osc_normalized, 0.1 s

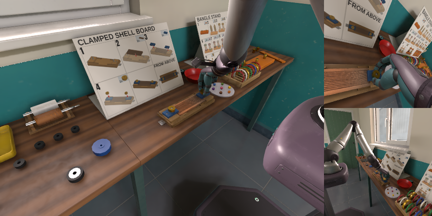R 469 -71 52, 0 0 -100, 85 -53 0, 19, tips 15 28 124, 24 63 125, 6 62 125, -10 43 56, -22 42 51. Base. Camera 126 452 446, 59 -50 -64, -63 -77 2

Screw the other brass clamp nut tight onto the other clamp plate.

[0.000, 0.000, 0.000, 0.002, 0.001, -0.341, 0.93, -0.001, -0.006, 0.000, 0.000, 0.000, 0.000, 0.000, 0.000, 0.000, 0.000, 0.000, 0.000, 0.000, 0.000, 0.000, 0.000, 0.000, 0.000]
